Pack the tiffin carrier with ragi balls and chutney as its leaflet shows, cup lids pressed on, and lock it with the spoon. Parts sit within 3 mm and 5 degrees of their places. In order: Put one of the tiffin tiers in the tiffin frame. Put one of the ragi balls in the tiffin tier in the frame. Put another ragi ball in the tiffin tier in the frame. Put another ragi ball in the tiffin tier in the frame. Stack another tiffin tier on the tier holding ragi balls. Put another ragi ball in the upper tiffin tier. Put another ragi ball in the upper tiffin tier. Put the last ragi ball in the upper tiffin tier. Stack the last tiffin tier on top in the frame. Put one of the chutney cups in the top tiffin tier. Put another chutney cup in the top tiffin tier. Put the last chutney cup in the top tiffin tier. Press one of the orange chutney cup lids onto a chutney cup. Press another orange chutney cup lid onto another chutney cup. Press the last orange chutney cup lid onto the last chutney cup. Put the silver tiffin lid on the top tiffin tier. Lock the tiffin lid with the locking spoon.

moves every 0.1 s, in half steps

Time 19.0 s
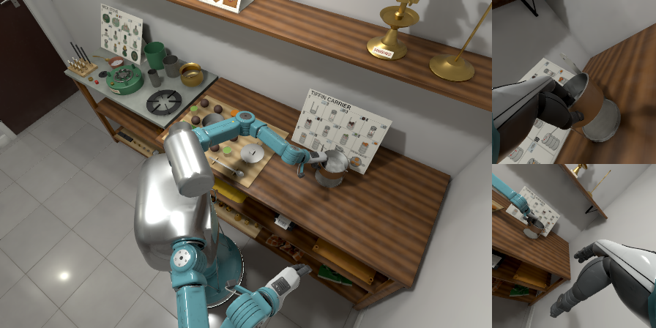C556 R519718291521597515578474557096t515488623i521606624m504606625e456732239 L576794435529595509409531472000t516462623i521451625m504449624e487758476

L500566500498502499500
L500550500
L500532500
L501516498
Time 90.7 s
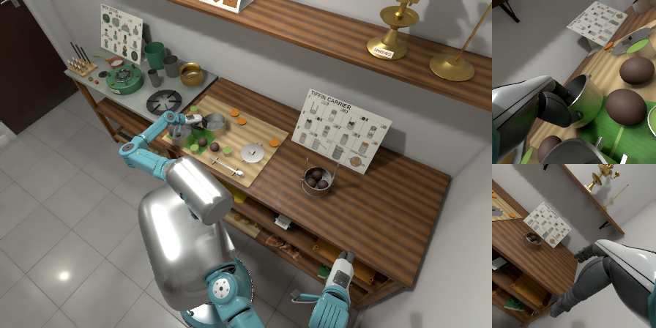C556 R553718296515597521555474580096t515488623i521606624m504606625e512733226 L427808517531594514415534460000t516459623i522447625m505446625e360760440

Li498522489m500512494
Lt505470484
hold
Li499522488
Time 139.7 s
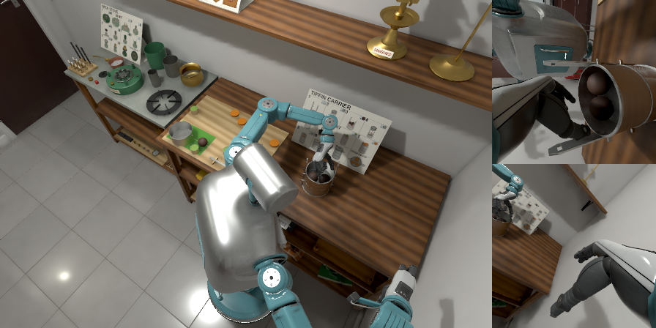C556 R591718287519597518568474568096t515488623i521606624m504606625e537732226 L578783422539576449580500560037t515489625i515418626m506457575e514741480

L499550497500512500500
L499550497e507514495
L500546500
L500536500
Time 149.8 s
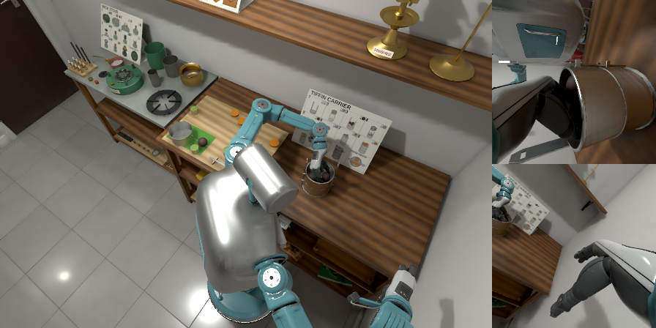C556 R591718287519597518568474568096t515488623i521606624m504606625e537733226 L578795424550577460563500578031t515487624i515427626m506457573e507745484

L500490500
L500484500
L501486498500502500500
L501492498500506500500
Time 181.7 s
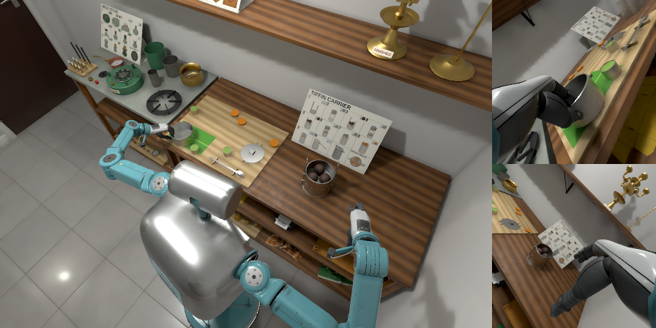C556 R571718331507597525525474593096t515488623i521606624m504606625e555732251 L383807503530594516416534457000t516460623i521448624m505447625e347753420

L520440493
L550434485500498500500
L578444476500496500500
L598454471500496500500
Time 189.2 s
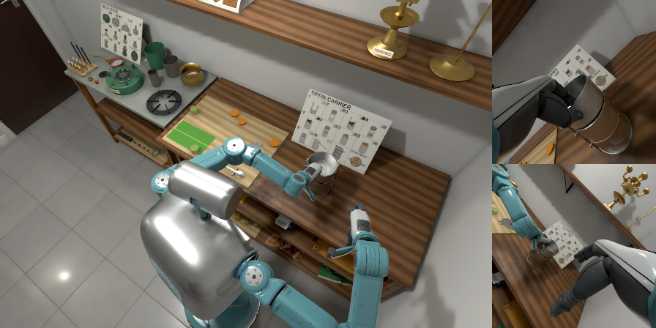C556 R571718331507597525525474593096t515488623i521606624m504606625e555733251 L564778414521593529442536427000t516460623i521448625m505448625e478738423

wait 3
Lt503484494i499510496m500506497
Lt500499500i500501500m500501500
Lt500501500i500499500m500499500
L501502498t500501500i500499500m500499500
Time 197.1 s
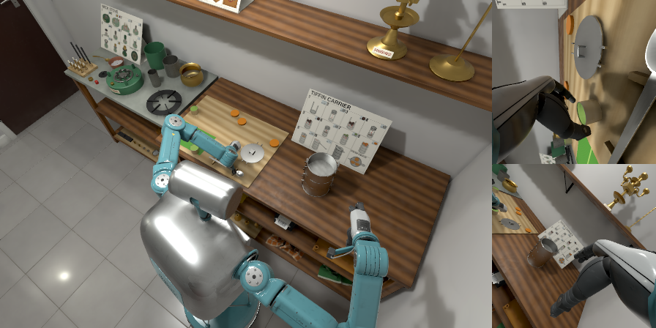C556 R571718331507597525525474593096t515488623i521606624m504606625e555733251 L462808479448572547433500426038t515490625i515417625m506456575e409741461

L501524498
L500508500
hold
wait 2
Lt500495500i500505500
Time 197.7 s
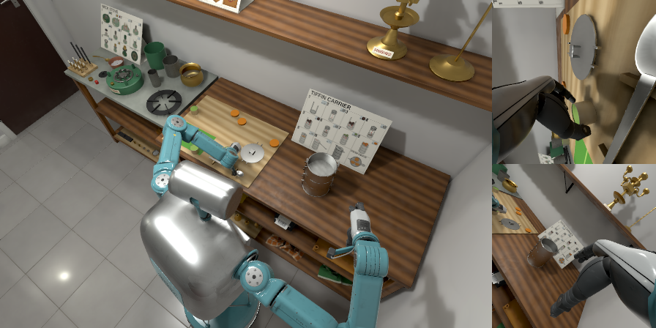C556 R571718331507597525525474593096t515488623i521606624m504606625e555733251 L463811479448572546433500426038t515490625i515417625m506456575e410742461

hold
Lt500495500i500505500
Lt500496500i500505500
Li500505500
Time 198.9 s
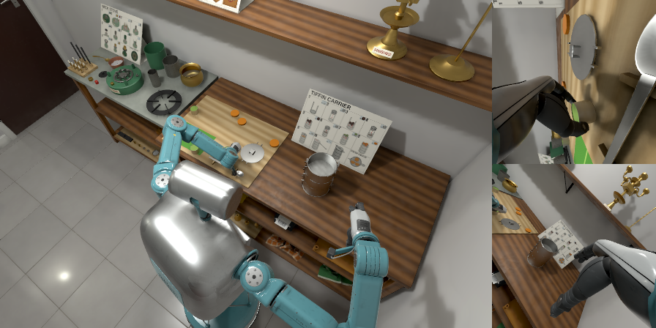C556 R571718331507597525525474593096t515488623i521606624m504606625e555733251 L463811479448572546433500426027t515483624i515425625m506456571e410742461

Lm500500497
hold
L500496500i501507499m500500497
L500470500
L503442499500502500500
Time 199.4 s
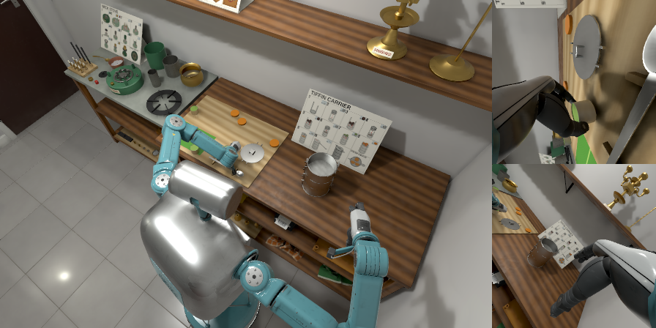C556 R571718331507597525525474593096t515488623i521606624m504606625e555733251 L463807479448572547433500426027t515483624i515425625m506456566e409741461

L516424493500504500500
L532424484500508500500e512462500
L561438475500516500500e538464499
L584454466500524500500e559472497
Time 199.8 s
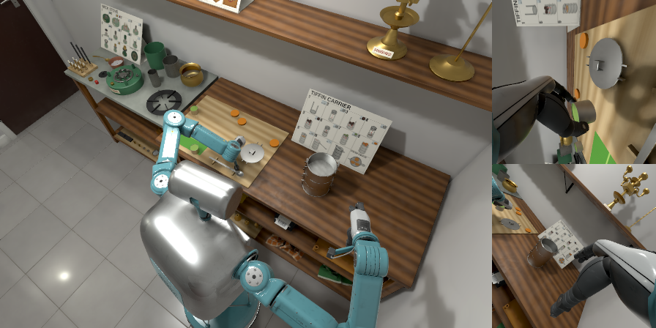C556 R571717331507597525525474593096t515488623i521606624m504606625e555733251 L472793475453572551427500432027t515483624i515425625m506456565e411734460

L595462460500526500500e566478497
L597466459500526500500e571482493
L596466461500526500500e566480490
L596464461500528500500e567478483
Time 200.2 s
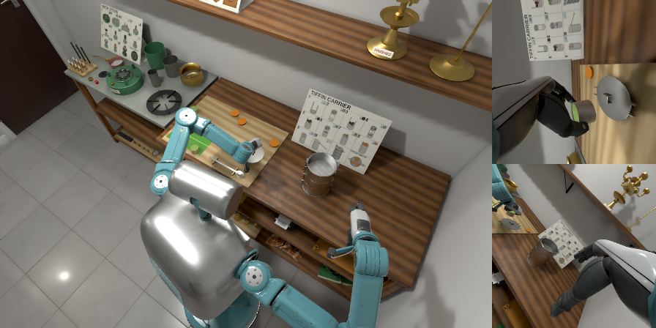C556 R571718331507597525525474593096t515488623i521606624m504606625e555733251 L490787468462572558416500445027t515483624i515425625m506456565e426730459

L595464460500528500500
L597466459500528500500
L596468461500526500500
L596466461501526498500e559482474
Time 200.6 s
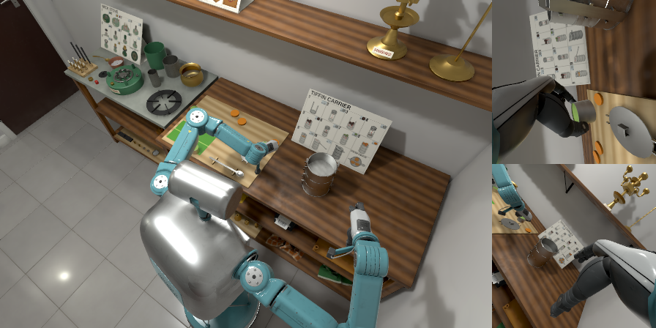C556 R571718331507597525525474593096t515488623i521606624m504606625e555732251 L513779459475572565407499464027t515483624i515425625m506456565e439726454

L596464461501528498500e552484474
L596464461500528500500e551486472
L596466461498528499500e550488469
L596466461499528497500e549486466
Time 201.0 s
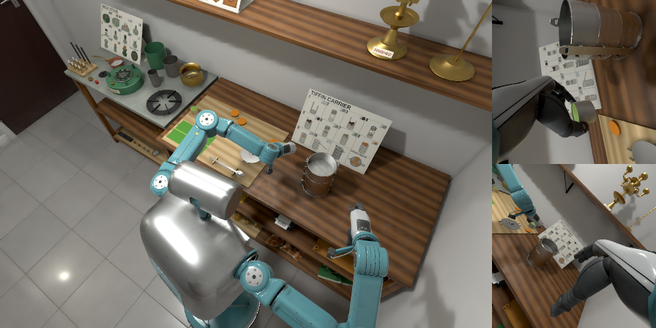C556 R571717331507597525525474593096t515488623i521606624m504606625e555732251 L534772450488572568401499484027t515483624i515425625m506456565e451723448

L596464461501528498500
L595466463500528500500
L595464463501528498500
L595466463501528498500
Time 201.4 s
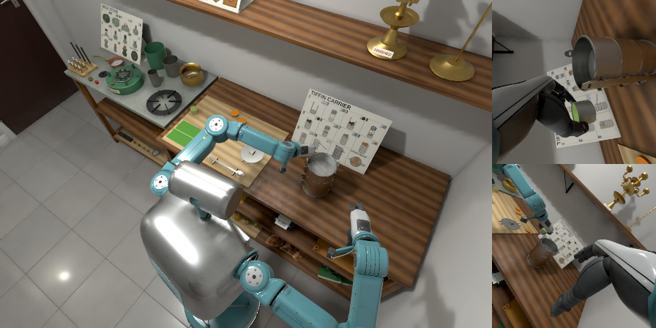C556 R571718331507597525525474593096t515488623i521606624m504606625e555733251 L555764442502572570400500503027t515483624i515425625m506456565e462722439

L595466463501528498500
L593472463500526500500
L575494470498522499500e542528455
L553518480499516497500
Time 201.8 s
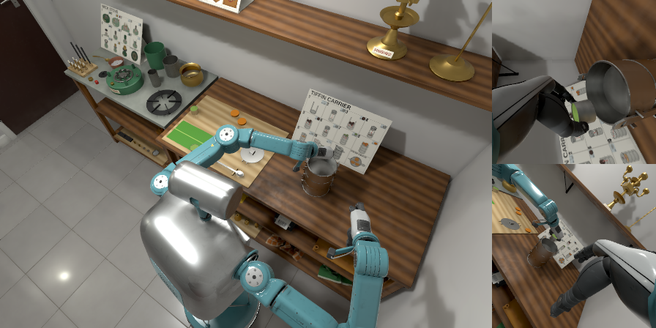C556 R571717331507597525526474593096t515488623i521606624m504606625e555732251 L573761435514572568402500520027t515483624i515425625m506456565e473725428

L527522493501508498500
hold
hold
hold
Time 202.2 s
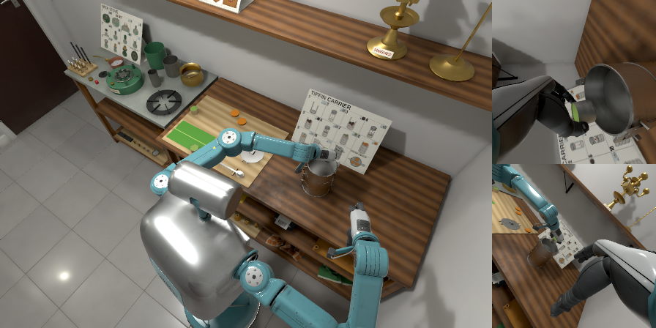C556 R571718331507597525525474593096t515488623i521606624m504606625e555732251 L575763434515572568403500522027t515483624i515425625m506456565e475728426

hold
hold
hold
L498524499501502498500
L496546500
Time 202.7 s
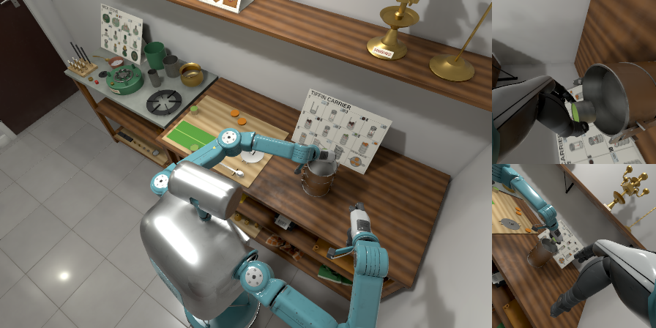C556 R571718331507597525525474593096t515488623i521606624m504606625e555732251 L575766434516572568403500523027t515483624i515425625m506456565e475729427

L497558501e497546512
L500554500
L500548500502502501500
L500536500
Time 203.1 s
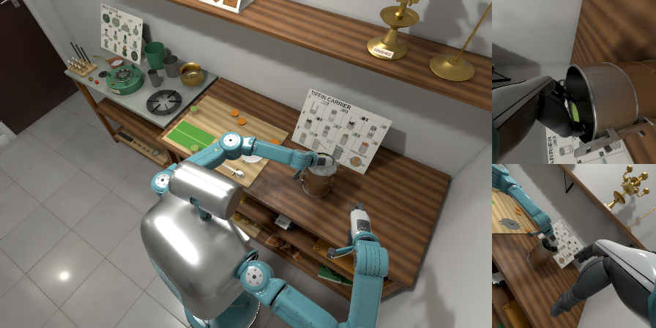C556 R571718331507597525525474593096t515488623i521606624m504606625e555733252 L575777434517571568403500524027t515483624i515425625m506456565e474737428

L498530499500500500500
L498522499
L500512500
L500504500t499494499m500499499
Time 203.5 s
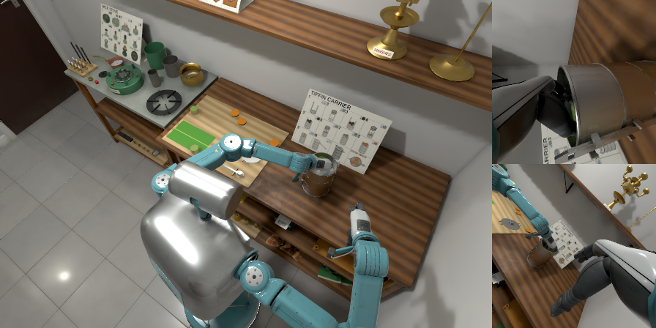C556 R571718331507597525525474593096t515488623i521606624m504606625e555733251 L575781434517571568403500524027t515483624i515425625m506456565e474739428

hold
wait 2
Lt500497500i501504500
Lt501500500i500499500
Lt500501500
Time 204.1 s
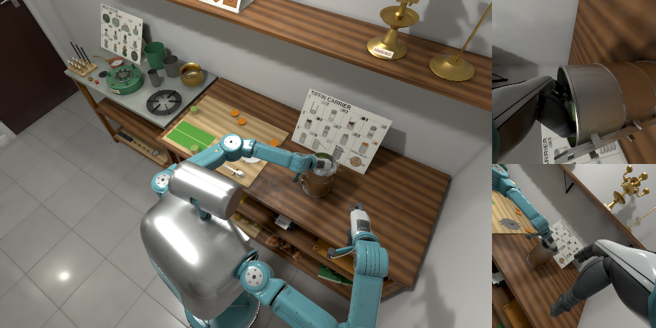C556 R571718331507597525525474593096t515488623i521606624m504606625e555733251 L575781434517571568403500524029t515483624i516425625m506455565e474739428

Lt500502500i500498500
Lt500502500i500498500
Lt500503500i500497500
Lt500502500i500497500m500501502
Lm500501505
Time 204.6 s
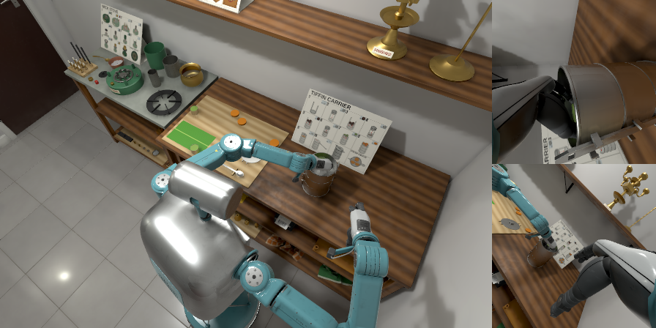C556 R571718331507597525525474593096t515488623i521606624m504606625e555733251 L575781434517571568403500524033t515487624i515421625m506456566e474739428

Lm500501507
Li500499500m500500506
Lm500500505
hold
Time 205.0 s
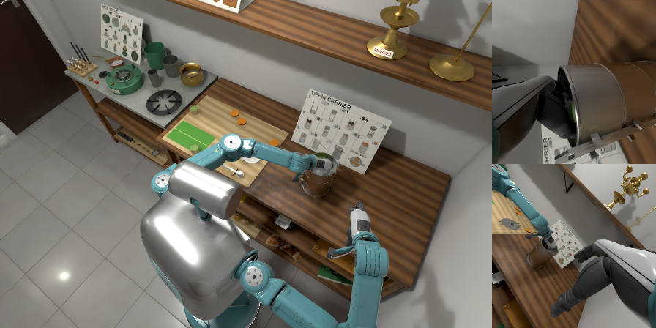C556 R571718331507597525525474593096t515488623i521606624m504606625e555733251 L575781434517571568403500524034t515487624i515420625m506456573e474739428

hold
L500478500
L500456500
L500436500
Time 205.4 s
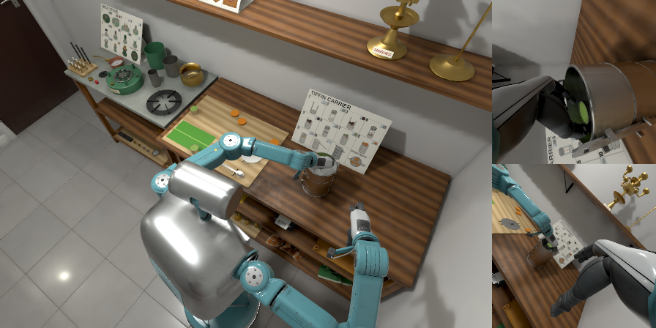C556 R571718331507597525525474593096t515488623i521606624m504606625e555733251 L575775434517571568403500524034t515487624i515420625m506456574e474737428

L496432502
L472446512493498500500
L441468522485498503500e453474554
L415494532479498504500e432488574
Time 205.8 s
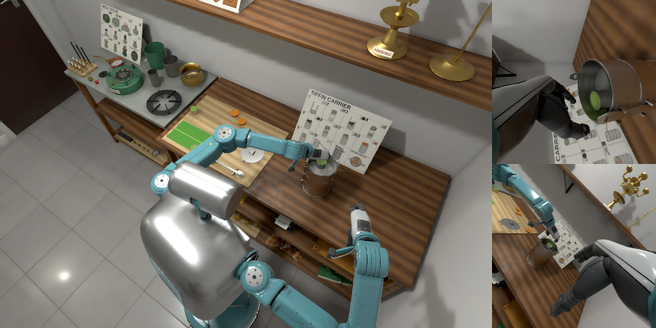C556 R571718331507596525525474593096t515488623i521606624m504606625e555733251 L569766436516575565403501523034t515487624i515420625m506456574e469731434

L403512536476496505500e418502578
L397526538474496506500e410514575
L396526537474496506500
L394526536474496506500
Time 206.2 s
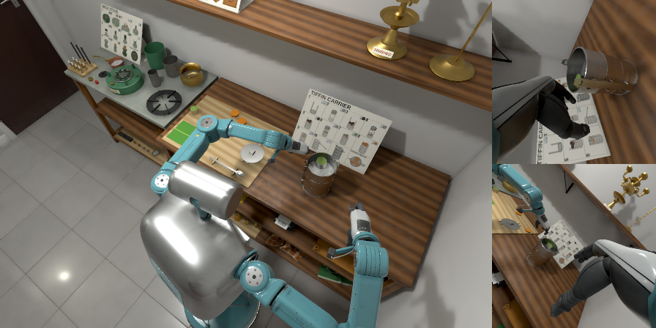C556 R571718331507597525525474593096t515488623i521606624m504606625e555733251 L545770444512586549402502520034t515487624i515420625m506456574e451733450

L396526537474496506500
L396526537473496507500
L396526537473496507500
L396526537474496506500e396514523
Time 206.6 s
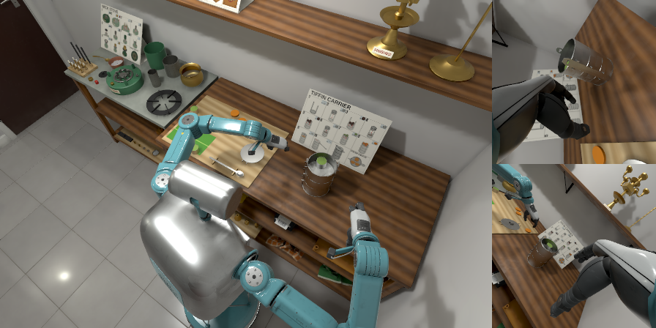C556 R571718331507596525525474593096t515488623i521606624m504606625e555733251 L523775451508594533402502517034t515487624i515420625m506456574e430738459

L396528537474496506500e394512515
L396526537474496506500
L396526537474496506500
L396526537474496506500
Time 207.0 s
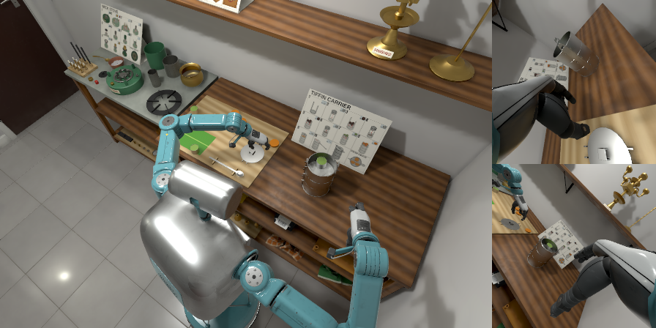C556 R571717331507596525525474593096t515488623i521606624m504606625e555733251 L504780458504598518401502515034t515487624i515420625m506456574e408741461

L397526538475496504500
L397526538475496504500
L396526540474498506500
L396526540475498504500
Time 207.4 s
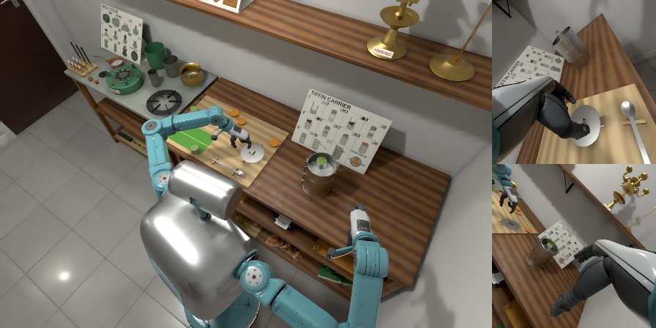C556 R571718331507596525525474593096t515488623i521606624m504606625e555733251 L480786466501600497401501512034t515487624i515420625m506456574e388743457

L397526538475496504500
L396526537475496504500
L396526537475496504500
L397526538475496504500
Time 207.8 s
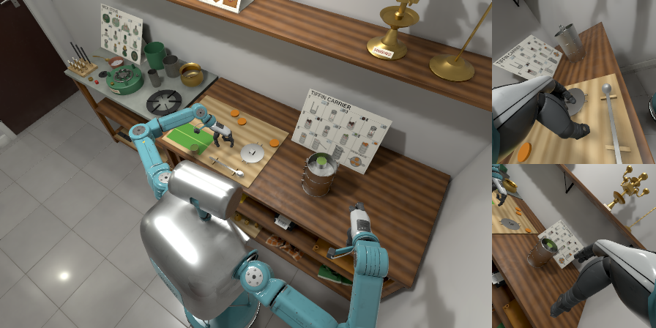C556 R571718331507596525525474593096t515488623i521606624m504606625e555733251 L458791473500598479400502509034t515487624i515420625m506456574e375743451

L397526538475496504500
L398528536475498504500
L397528535475498504500
L396528537475496504500
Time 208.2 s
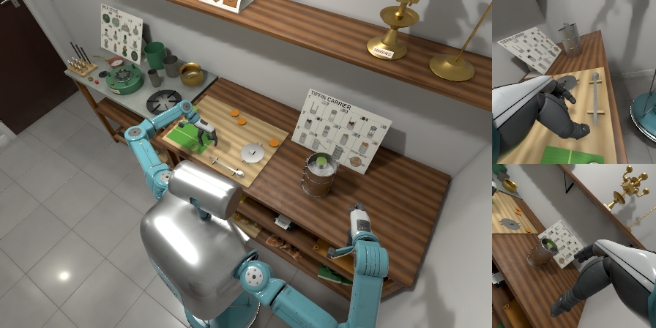C556 R571718331507596525525474593096t515488623i521606624m504606625e555733251 L436796480499592461400501506034t515487624i515420625m506456574e370743448

L397526538475496504500
L409524533477498503500
L424522528480498502500e528510516
L454514515
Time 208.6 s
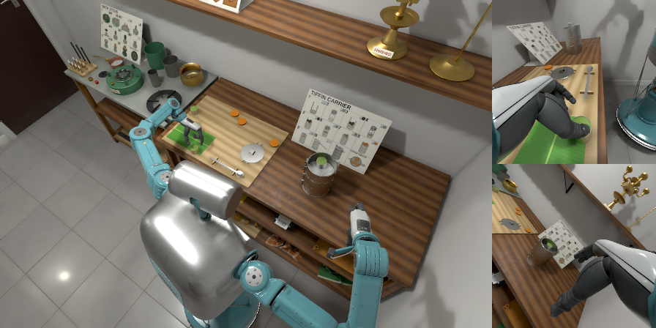C556 R571718331507597525525474593096t515488623i521606624m504606625e555733251 L418801486499585447400501503034t515487624i515420625m506456574e373746450

L484504507496500502500
hold
hold
hold
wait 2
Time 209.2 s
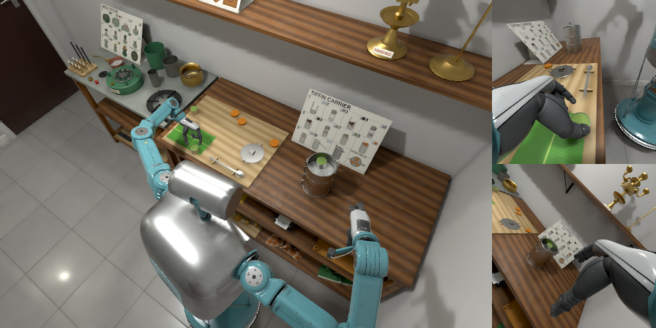C556 R571718331507597525525474593096t515488623i521606624m504606625e555733251 L417801486498585447400500504034t515487624i515420625m506456574e375746450

L500522500t501503500i500497500
L500542500
L500550500t500503500
L500542500t500501500
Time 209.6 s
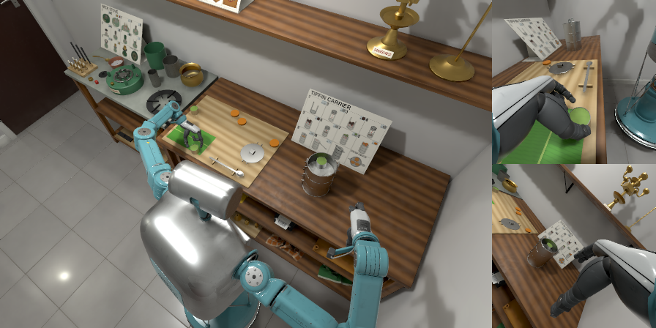C556 R571718331507597525525474593096t515488623i521606624m504606625e555733251 L417808486498585447400500504038t515489624i515417625m506456574e377748451

L500524500
L500508500
hold
L500500500
hold
Lt500495500i500505500
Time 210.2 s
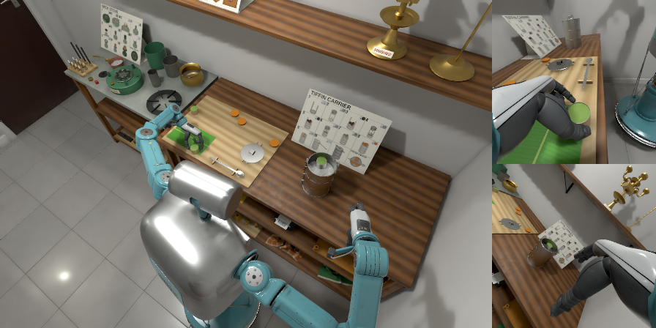C556 R571718331507597525525474593096t515488623i521606624m504606625e555733251 L417811486498585447400500504038t515490624i515417625m506456574e378750452

hold
Lt500495500i500505500
Lt500496500i500505500
Lt500496500i500505500
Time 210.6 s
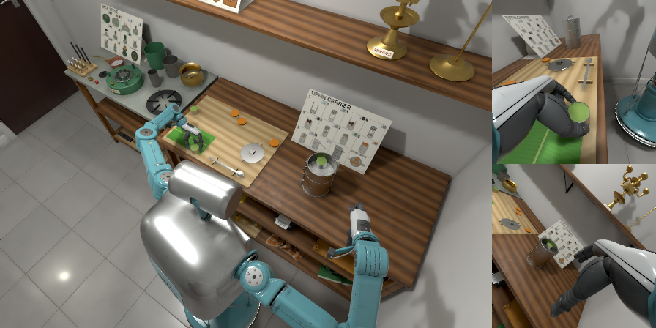C556 R571718331507597525525474593096t515488623i521606624m504606625e555733251 L417811486498585447400500504029t515484624i515424625m506456574e378750452

Li500505500
Lt500501500i500501500
Lt500496499i500504499m500500499
Lt500494499i500506499m500500497
hold
Lt501493499i501506499m500500497
Lm500500497
Lm500500497
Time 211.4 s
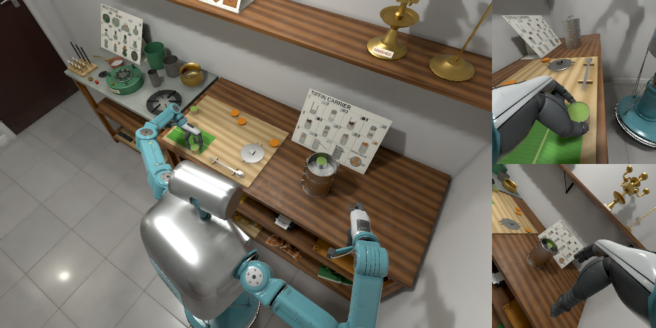C556 R571718331507597525525474593096t515488623i521606624m504606625e555733251 L417811486498585447400500504027t515483624i515426625m506456569e378750452

Lm500500497
hold
L500494500t500494500m500500497
L500468500
L500440500
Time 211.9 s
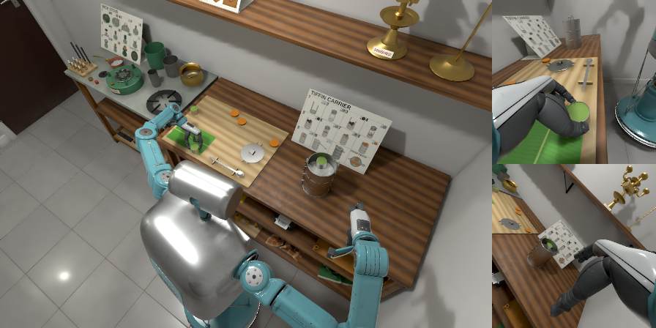C556 R571718331507597525525474593096t515488623i521606624m504606625e555733251 L417810486498585447400500504027t515483624i515426625m506456566e377749451

L500422500
L500416500
L500418500
L500426500
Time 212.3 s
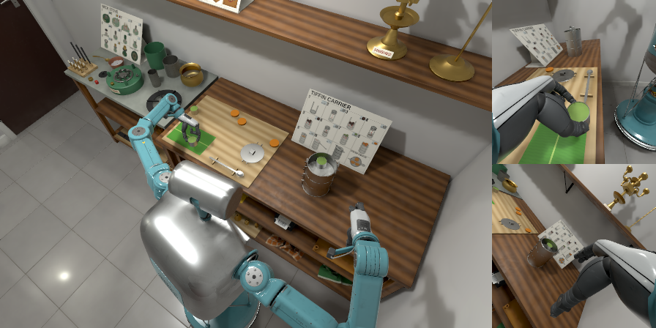C556 R571718331507597525525474593096t515488623i521606624m504606625e555733251 L417792486498585447400500504027t515483624i515426625m506456565e373744450

L500454500
hold
L500498500
hold
hold
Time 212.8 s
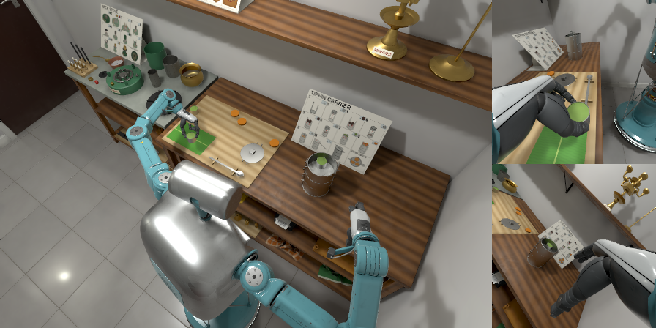C556 R571718331507597525525474593096t515488623i521606624m504606625e555733251 L417786486498585447400500504027t515483624i515426625m506456565e372743449

B504501496
B513504483
B525508466
B537511451
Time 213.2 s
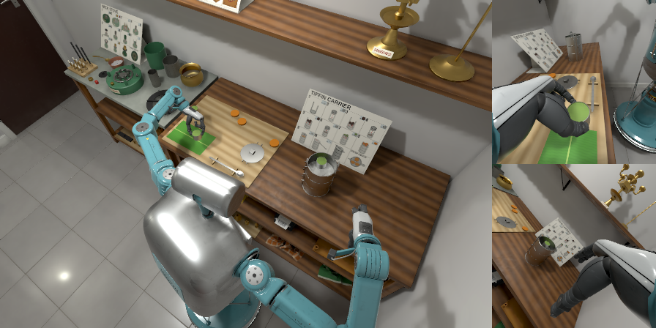C556 R572717329508596525529474592096t515488623i521606624m504606625e554733251 L424786490497585447400500507027t515483624i515426625m506456565e382743458

B545513441
B548514437
B547514438
B542513444
